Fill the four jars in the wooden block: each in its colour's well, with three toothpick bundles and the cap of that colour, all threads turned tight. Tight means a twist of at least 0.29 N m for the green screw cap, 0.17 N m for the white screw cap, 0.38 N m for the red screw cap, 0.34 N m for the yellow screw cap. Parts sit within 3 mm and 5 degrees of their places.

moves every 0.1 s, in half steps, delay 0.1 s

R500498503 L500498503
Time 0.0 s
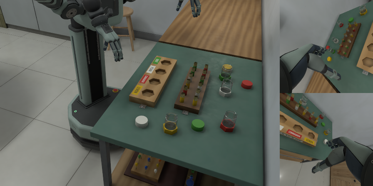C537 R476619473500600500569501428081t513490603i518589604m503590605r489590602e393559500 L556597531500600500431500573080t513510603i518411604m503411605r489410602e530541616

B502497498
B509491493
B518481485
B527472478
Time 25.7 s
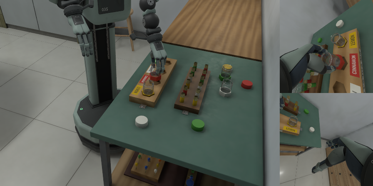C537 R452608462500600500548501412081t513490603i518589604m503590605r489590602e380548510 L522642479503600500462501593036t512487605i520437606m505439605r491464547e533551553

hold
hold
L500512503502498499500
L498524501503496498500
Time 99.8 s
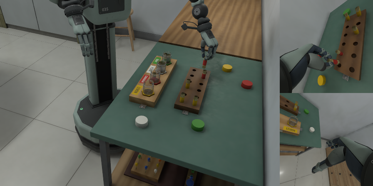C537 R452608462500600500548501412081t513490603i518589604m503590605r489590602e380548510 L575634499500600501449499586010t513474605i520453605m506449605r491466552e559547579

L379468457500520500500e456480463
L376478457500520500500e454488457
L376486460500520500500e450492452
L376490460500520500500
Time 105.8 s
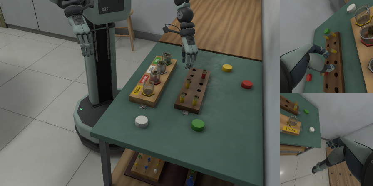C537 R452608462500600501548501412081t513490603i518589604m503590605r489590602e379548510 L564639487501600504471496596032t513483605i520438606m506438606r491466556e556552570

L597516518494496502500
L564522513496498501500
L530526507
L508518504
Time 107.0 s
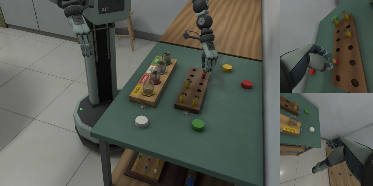C537 R452608462500600501548501412081t513490603i518589604m503590605r489590602e379548510 L578647490500600502469498595018t513476605i520445606m505444606r491466556e562559572

L500510503t500494500i500506500m500506500
L500508503t500494500i500506500m500506500
Lt500499499i500502499
L500504503t500493498i499503499m500502499r500500499
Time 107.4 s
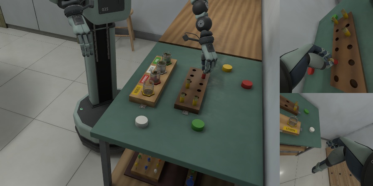C537 R452608462500600500548501412081t513490603i518589604m503590605r489590602e379548510 L578648490500600501469499595010t513473606i520450606m505450606r491466556e563560571

Lr500500498
L501498502r500500497
L500484503t501494498
L498466501r500499498
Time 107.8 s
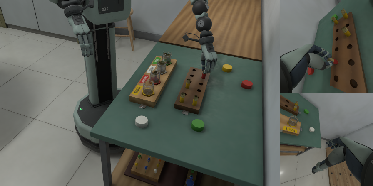C537 R452608462500600501548501412081t513490603i518589604m503590605r489590602e379548510 L578648490500600502469498595010t512472605i520449606m505449606r491466553e562559571

L487442499497504500500
L472430496499508498500
L440434489500518500500e482468506
L410446482501528502500e478474497
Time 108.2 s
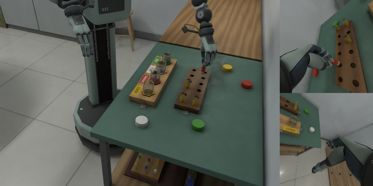C537 R452608462500600500548501412081t513490603i518589604m503590605r489590602e379548510 L572635488500600501475499597010t513472605i520449606m505449606r491465552e560552574

L392460478500534500500
L384472474500536500500
L379482475500538500500
L381488476500538500500
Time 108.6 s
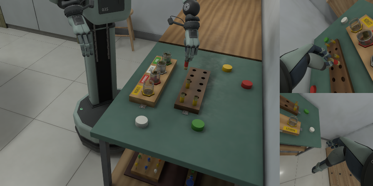C537 R452608462500600501548501412081t513490603i518589604m503590605r489590602e380548510 L548629483500600501501499600010t513472605i520449606m505449606r491465552e553547570

L383490477500538500500
L393492479500534500500
L418494486500526500500
L447496492500516503500
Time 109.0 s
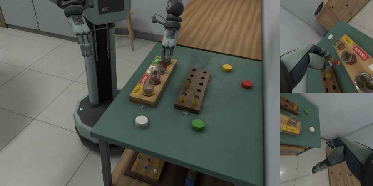C537 R452608462500600501548501412081t513490603i518589604m503590605r489590602e380548510 L525627478501600501526498597010t513472605i520449606m505449606r491465552e545546564

L475496496500508503500
hold
hold
hold
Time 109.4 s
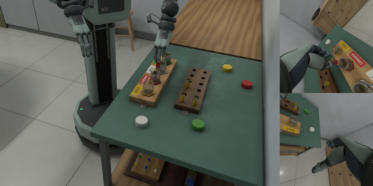C537 R452608462500600501548501412081t513490603i518589604m503590605r489590602e380548510 L523627477500600501528499596010t513472605i520449606m505449606r491465552e544547563

L505506506494500502500
L506514508491500504500
L505518506
L504520505
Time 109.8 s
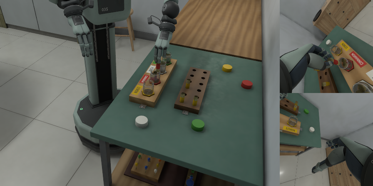C537 R452608462500600501548501412081t513490603i518589604m503590605r489590602e379548510 L524630478498600497528503596010t513472605i520449606m505449606r491465552e547548564

L500524503
L500530503e509524488
L500534503499500498500
L501536504498500497500
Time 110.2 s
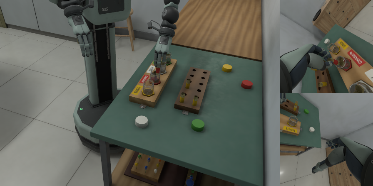C537 R452608462500600501548501412081t513490603i518589604m503590605r489590602e379548510 L524636478499600497528503596010t513472605i520449606m505449606r491465552e548552562

L500530507
L500522507498500497500
L501510504
Lt501495499i499505498m500503498r500500499
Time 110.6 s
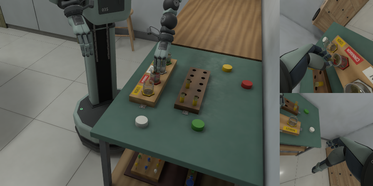C537 R452608462500600501548501412081t513490603i518589604m503590605r489590602e379548510 L524641478501600496528504596010t513472605i520449606m505449606r491465552e548554560

hold
hold
L500498503t500497499i500502500m500501500
L498498501t500499500i500499501m500499501r500500501
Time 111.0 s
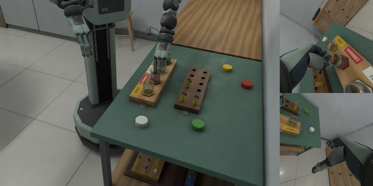C537 R452608462500600501548501412081t513490603i518589604m503590605r489590602e379548510 L524641478501600496528504596010t513473605i520450606m505450605r491465551e548554560

Lt500500499
Li500499500m500499500
Lt500501500m500498500
Lt500501500i500498499
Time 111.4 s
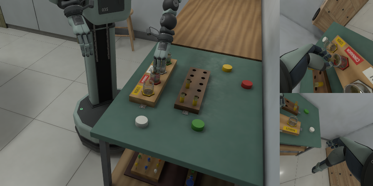C537 R452608462500600501548501412081t513490603i518589604m503590605r489590602e379548510 L524641478501600496528504596013t513474604i520448606m505448606r491465552e548554560

L500496503t500505500i500495499m500495499
L500492503t500507500i500492500m500493500r500501502
L500482503501498502500t500508500i500491500m500492500r500501503
L501472504501496502500i500495500
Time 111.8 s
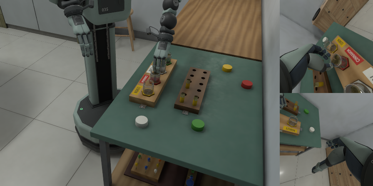C537 R452608462500600501548501412081t513490603i518589604m503590605r489590602e379548510 L523639478500600496528503596027t512480605i520440606m505441606r491466554e548553561

L501460502501484502500
L500456503506472501500r500500501
L498462501507470500500
L500476503504476499500
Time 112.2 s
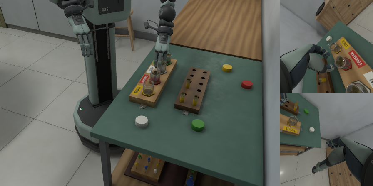C537 R452608462500600501548501412081t513490603i518589604m503590605r489590602e379548510 L523631478500600500512500599032t512483605i520438606m505438606r491466555e544547562

L501488502503486500500
hold
hold
hold
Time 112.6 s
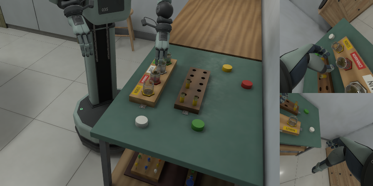C537 R452608462500600501548501412081t513490603i518589604m503590605r489590602e380548510 L523630478500600501506499600032t512483605i520438606m505438606r491466555e542546562

B501499500
L500498503 B505494500
B513485500
B522473501
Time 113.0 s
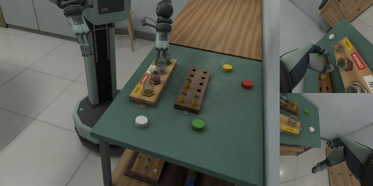C537 R452607460499600500548500412081t513490603i518589604m503590605r489590602e378548506 L523629476500600500506500600032t512483605i520438606m505438606r491466555e541546559

B531464501
B537457501
B540453500
B539453501
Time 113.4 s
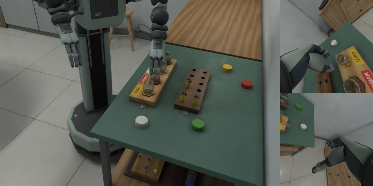C537 R443608437500600501548501412081t513490603i518589604m503590605r489590602e371548485 L514630454500600501506499600032t512483605i520438606m505438606r491466555e533546538

B537456501
B532462501
B526470500
B517480500
